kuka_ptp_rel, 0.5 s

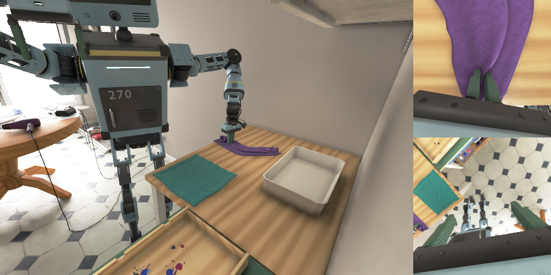R joints 131 38 -75 100 118 -115 71, 391 -183 492, 0 0 -100, 0 -100 0, 110. L joints 63 107 -103 125 63 -41 39, 151 511 17, 0 1 -100, 17 -99 -1, 10. Torso joints 485. Base. Camera 1036 -36 510, -83 37 -41, 39 92 2

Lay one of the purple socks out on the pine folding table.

R: PTP_REL {A1 -0.03, A2 0.06, A3 -0.01, A4 0.04, A5 -0.01, A6 0.02, A7 -0.03}
L: PTP_REL {A1 3.95, A2 1.84, A3 0.88, A4 3.06, A5 2.13, A6 -4.94, A7 -2.92}
L: GRIP(0.0)
